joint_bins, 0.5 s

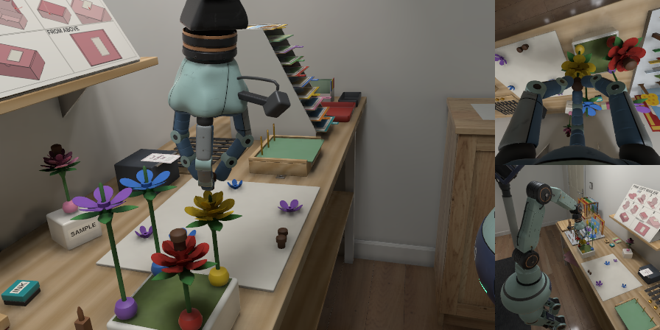R joints -30 16 107 -17 47 -5, 425 204 1029, 15 -9 -98, 69 73 4, 15, tips 0 -16 146, 13 8 146, -14 8 146. Torso joints 284. Base. Camera 191 677 1236, 34 -87 -36, -94 -33 -7

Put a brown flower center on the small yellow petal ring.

124 129 135 115 119 142 0 128 128 128 128 128 128 128 128 128 128 128 128 128
